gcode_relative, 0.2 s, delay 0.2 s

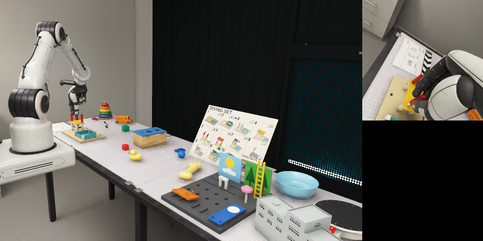R 483 558 158, 2 -2 -100, 17 98 -1, 3, tips 22 52 176, 34 75 178, 9 78 178, -14 59 83, -31 58 75. Base. Camera -280 -1204 587, 67 70 -25, 73 -68 3

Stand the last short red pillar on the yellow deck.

G91 G1 X-0.2 Y-0.7 Z-5.5 A0.0 B0.0 C0.0 S0.0
